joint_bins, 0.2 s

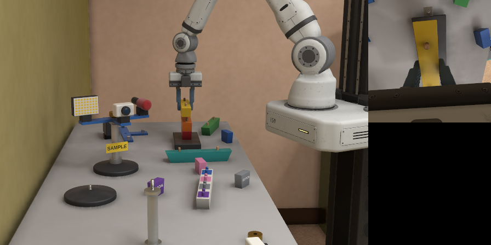R joints 52 30 122 -1 28 61, 328 -348 134, 0 -1 -100, -92 38 0, 31. Torso joints 548. Base. Camera 1187 1431 533, -42 -88 -22, -90 43 0

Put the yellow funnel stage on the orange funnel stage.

129 129 131 128 125 127 1 128 128 128 128
